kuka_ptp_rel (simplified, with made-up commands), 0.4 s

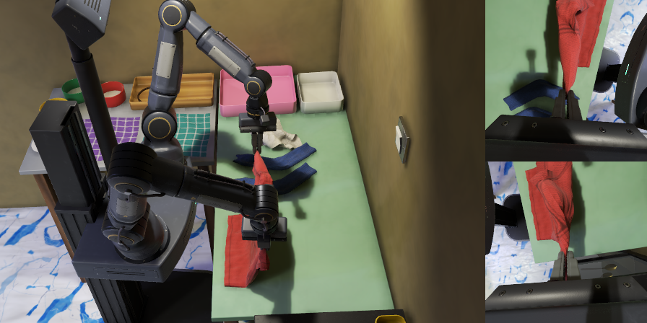R joints 3 19 3 104 -10 59 -87, 426 -208 230, -3 22 -98, 100 4 -2, 3. L joints 15 13 22 116 -14 56 -60, 371 171 228, -4 -23 -97, -97 -22 9, 3. Torso joints 536. Base. Camera 527 -1093 1368, -12 72 -68, 99 11 -6

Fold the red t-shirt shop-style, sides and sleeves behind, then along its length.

R: PTP_REL {A1 -1.17, A2 12.27, A3 -2.97, A4 -8.49, A5 0.49, A6 -3.73, A7 0.45}
R: GRIP(0.0)
L: PTP_REL {A1 -1.36, A2 12.82, A3 -3.63, A4 -8.49, A5 -5.98, A6 -2.10, A7 2.92}
L: GRIP(0.5)
